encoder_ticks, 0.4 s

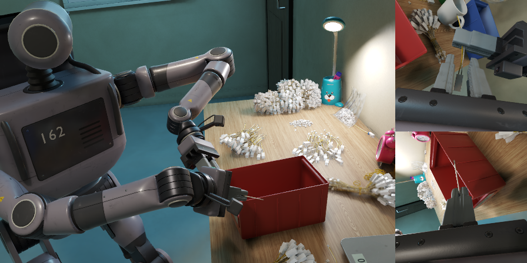R joints 72 -9 -52 46 -92 64 30, 551 170 175, 2 83 -56, 17 -56 -81, 1. L joints 104 56 -113 133 21 -56 -49, 491 165 186, 85 -27 -46, 7 -80 60, 24. Torso joints 234. Camera 1009 -353 685, -66 61 -44, 71 70 -10
2871,1941,1453,2568,1004,2776,2387,1,3228,2685,763,3566,2292,1410,1490,24,234

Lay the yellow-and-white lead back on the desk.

2871,1941,1454,2568,1004,2776,2386,0,3223,2672,767,3534,2297,1429,1484,24,234
